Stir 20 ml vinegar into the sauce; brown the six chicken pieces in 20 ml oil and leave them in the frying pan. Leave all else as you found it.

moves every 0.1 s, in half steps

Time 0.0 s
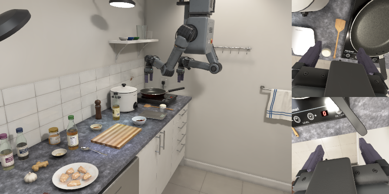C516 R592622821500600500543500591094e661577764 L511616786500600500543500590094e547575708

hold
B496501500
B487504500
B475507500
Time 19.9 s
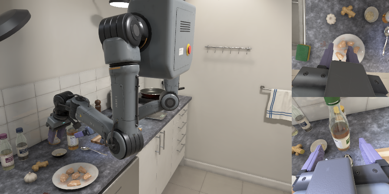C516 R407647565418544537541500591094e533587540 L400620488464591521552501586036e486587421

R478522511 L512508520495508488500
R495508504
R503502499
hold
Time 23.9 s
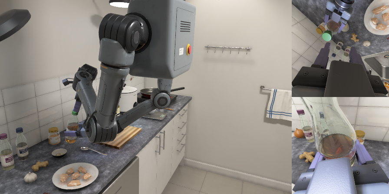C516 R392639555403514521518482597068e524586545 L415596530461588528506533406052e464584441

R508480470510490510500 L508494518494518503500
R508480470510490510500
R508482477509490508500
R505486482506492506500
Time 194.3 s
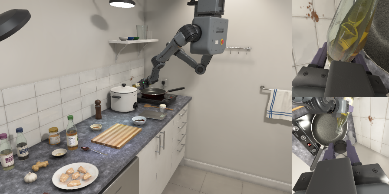C516 R536579805459585533429448548032e631582781 L487636823443544569524590463060e528559712

L497492501
L499492502501500503500
L500494500501500503500
L502494501501500503500
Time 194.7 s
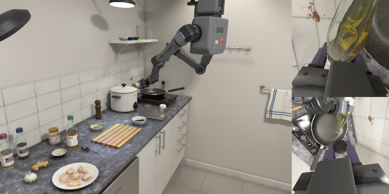C516 R536579805459585533429448548032e631582781 L487634823442543569522590462060e528559712

hold
L499494502499500502500
L498494499498500503500
hold
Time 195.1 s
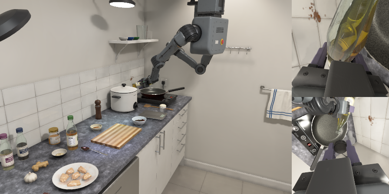C516 R536579805459585533429448548032e631582781 L487634823441542568520590462060e527559712

L500496500
L499496502501500503500
L499494502
hold
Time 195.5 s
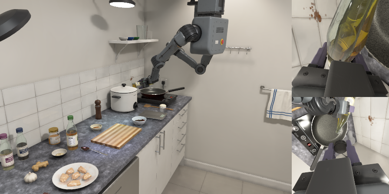C516 R536579805459585533429448548032e631582781 L487633823440542568519590462060e527559713

hold
L498496499499500502500
hold
hold
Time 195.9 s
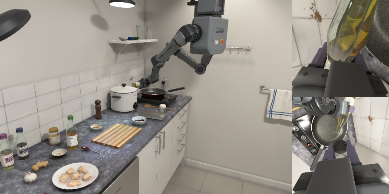C516 R536579805459585533429448548032e631582781 L487633823440542568518590461060e527559712

L499496502
hold
hold
hold
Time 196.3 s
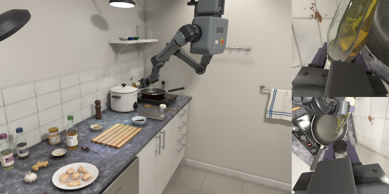C516 R536579805459585533429448548032e631582781 L487633823440542568518590461060e527559712

hold
hold
hold
hold
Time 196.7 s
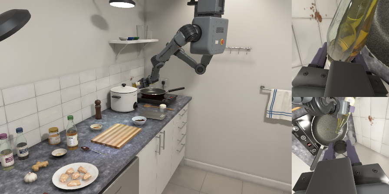C516 R536579805459585533429448548032e631582781 L487633823440542568518590461060e527559712

hold
hold
hold
hold
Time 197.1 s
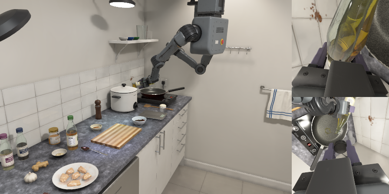C516 R536579805459585533429448548032e631582781 L487633823440542568518590461060e527559712

hold
hold
hold
hold
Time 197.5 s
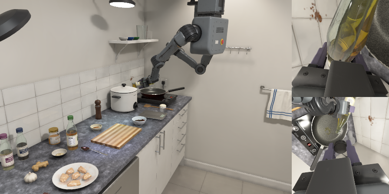C516 R536579805459585533429448548032e631582781 L487633823440542568518590461060e527559712

hold
hold
hold
hold
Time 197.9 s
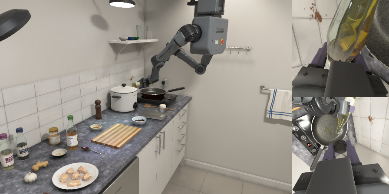C516 R536579805459585533429448548032e631582781 L487633823440542568518590461060e527559712

hold
hold
hold
hold
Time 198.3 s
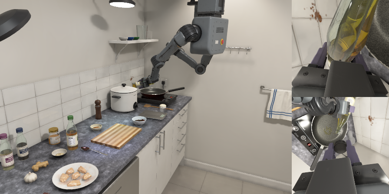C516 R536579805459585533429448548032e631582781 L487633823440542568518590461060e527559712

hold
hold
hold
hold
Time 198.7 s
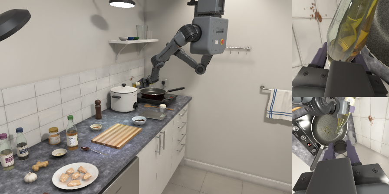C516 R536579805459585533429448548032e631582781 L487633823440542568518590461060e527559712

hold
hold
hold
hold
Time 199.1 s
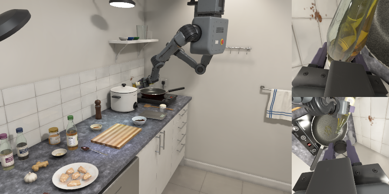C516 R536579805459585533429448548032e631582781 L487633823440542568518590461060e527559712

hold
hold
hold
hold
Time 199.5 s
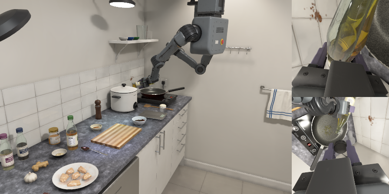C516 R536579805459585533429448548032e631582781 L487633823440542568518590461060e527559712

hold
hold
L500504500503500495500
L500510500503500490500
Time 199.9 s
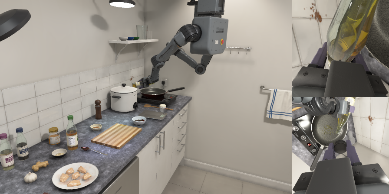C516 R536579805459585533429448548032e631582781 L487633823440542568520590462060e527559712

L503512499504500484500
L506512501506500478500
L508508502508500474500
L508500502508500474500
